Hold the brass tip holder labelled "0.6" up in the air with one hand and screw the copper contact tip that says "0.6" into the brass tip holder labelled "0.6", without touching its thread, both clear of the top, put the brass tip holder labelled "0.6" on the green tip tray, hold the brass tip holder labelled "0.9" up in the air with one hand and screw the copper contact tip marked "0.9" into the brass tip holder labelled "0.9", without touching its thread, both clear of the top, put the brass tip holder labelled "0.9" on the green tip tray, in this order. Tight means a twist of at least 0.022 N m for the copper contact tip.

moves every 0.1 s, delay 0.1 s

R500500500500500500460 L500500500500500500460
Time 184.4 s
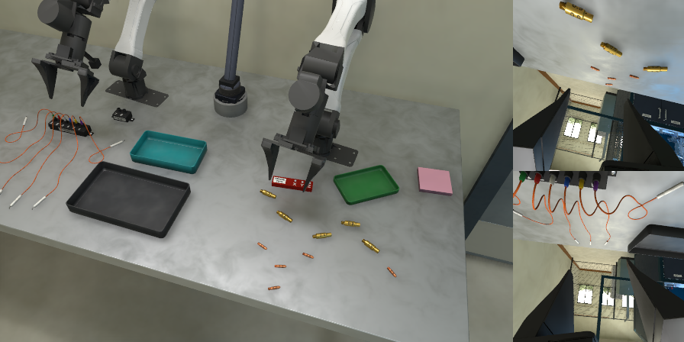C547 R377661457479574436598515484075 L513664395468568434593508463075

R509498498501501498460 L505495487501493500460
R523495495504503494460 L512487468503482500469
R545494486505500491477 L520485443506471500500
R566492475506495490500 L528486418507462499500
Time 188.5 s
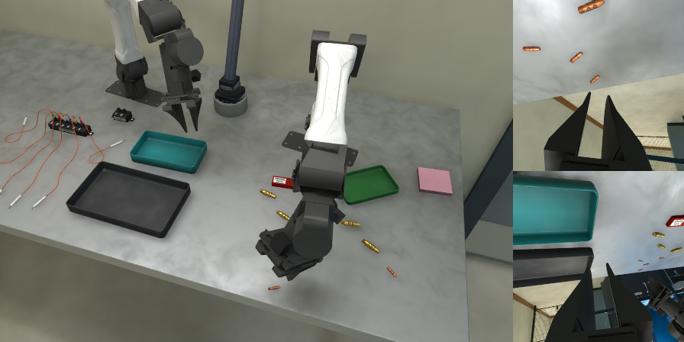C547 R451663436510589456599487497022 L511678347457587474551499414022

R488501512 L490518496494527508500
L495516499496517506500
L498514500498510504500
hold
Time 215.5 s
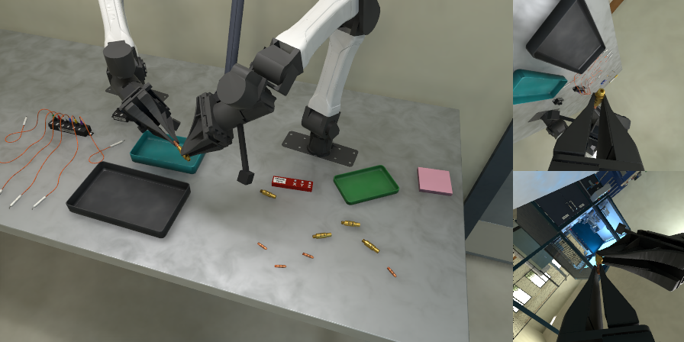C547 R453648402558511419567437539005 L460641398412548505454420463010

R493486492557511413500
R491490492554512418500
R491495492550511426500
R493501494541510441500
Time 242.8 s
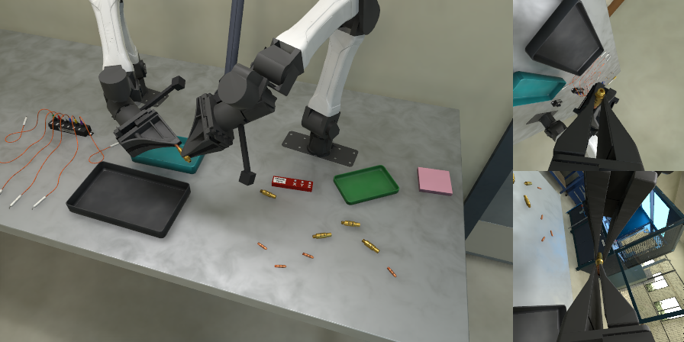C547 R454646400560512421471411465005 L460641397412548503455419462010

R491495494478501529500
R494496496464497548500
R499496499454493564500
R498492498445491574500
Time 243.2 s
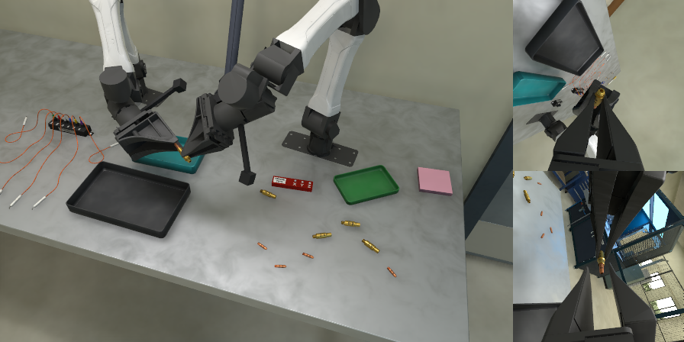C547 R453648399558512420479407470027 L460641397412548503455419462010

R497491498440490581500
R495494498438491586500
R493498497438491588500
R493504499439491589500
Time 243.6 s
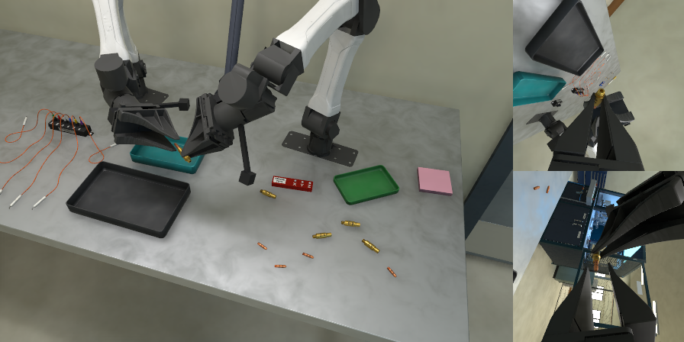C547 R453645399558509419535408514027 L460641397412548503455419462010

R491506500439491590500
R490500498438492589500
R490495496436493588500
R491499495437492589500
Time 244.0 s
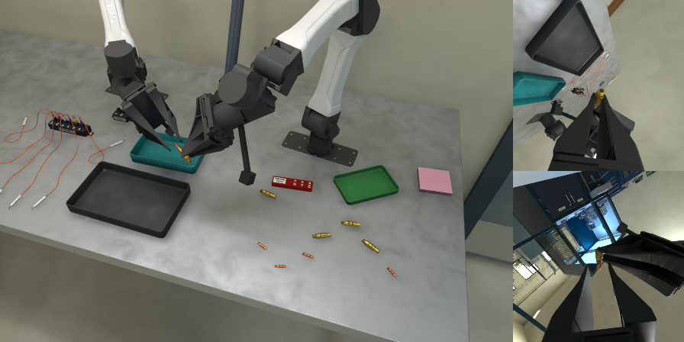C547 R453646400558509419578468553027 L460641397412548503455419462010

R492506495438492589500
R493504495438492588500
R495499495438491586500
R498498496441492581500
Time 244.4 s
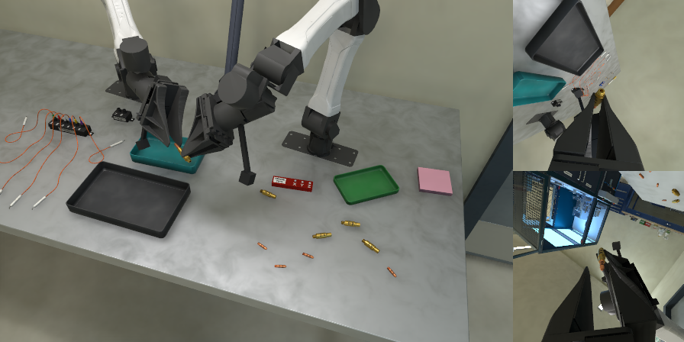C547 R453648400559510420567550555027 L460641397412548503455419462010

R499501497447492573500
R500505499458493559500
R500507500469495544500
R500506501
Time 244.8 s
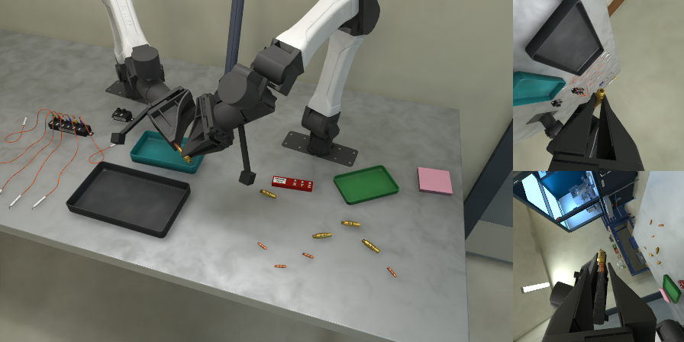C547 R453649399559511420516595526027 L460641397412548503455419462010

R500503501487498518500
hold
hold
R502500502509502490473
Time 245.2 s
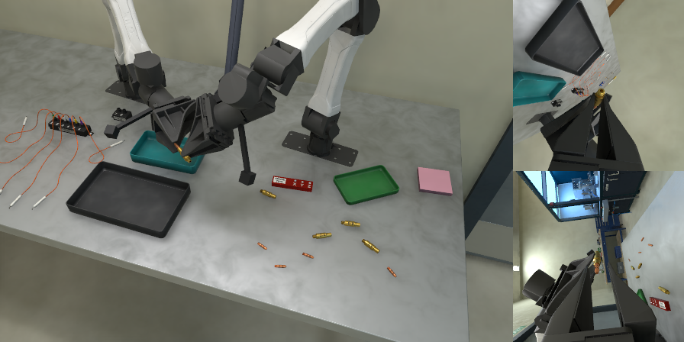C547 R452650399559512420494599511027 L460641397412548503455419462010

R503499503522505474500
R503498504535507456500
R503497505546509441500
R505495507554511430500
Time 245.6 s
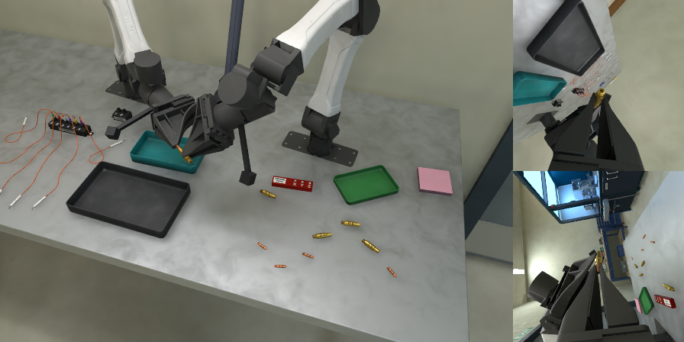C547 R453650399559512420503598518005 L460641397413548503454420462010

R507493508558512422500
R510495508561512418500
R511497507563513416500
R511494505564512415500
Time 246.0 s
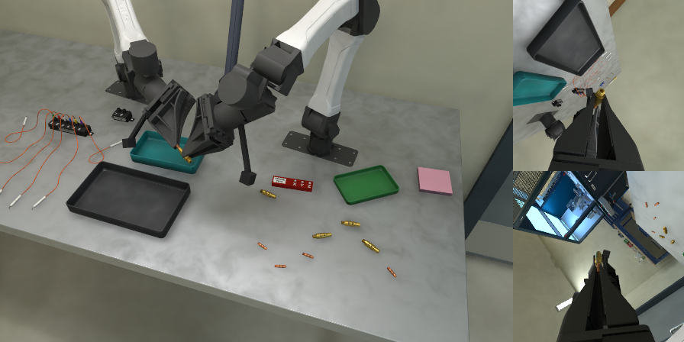C547 R453650400558513420554567551005 L460641397413548504454420462010

R510489504563512414500
R508483502562511414500
R506478499559511413500
R504481497560512413500
